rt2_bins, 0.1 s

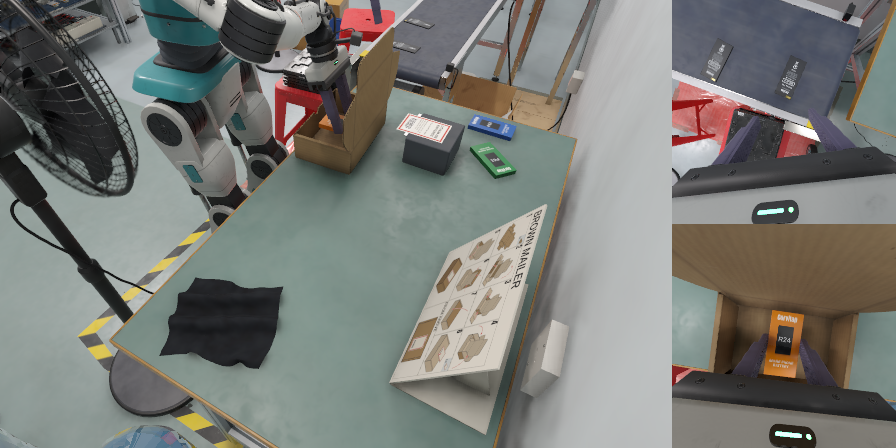R 398 -31 778, 30 -4 -95, -13 -99 0, 57. L 344 468 848, 25 8 -96, 31 -95 0, 90. Base. Camera 664 -867 1390, -21 62 -75, 95 33 0

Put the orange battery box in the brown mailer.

0 128 128 120 128 128 128 161 128 128 128 128 128 128 75 128 128 128
